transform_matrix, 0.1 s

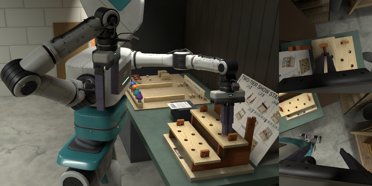R 180 -320 371, 0 0 -100, 0 -100 0, 128. L 585 -35 159, 10 -19 -98, -89 -45 0, 11. Base. Camera 498 -1252 786, -21 90 -37, 97 23 2
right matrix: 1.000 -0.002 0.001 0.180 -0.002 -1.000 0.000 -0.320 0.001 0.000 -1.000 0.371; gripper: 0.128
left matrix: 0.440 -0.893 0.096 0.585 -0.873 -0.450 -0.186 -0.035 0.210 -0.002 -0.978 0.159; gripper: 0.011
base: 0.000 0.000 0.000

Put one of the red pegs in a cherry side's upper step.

left matrix: 0.440 -0.893 0.096 0.587 -0.873 -0.450 -0.187 -0.040 0.210 -0.002 -0.978 0.159; gripper: 0.000
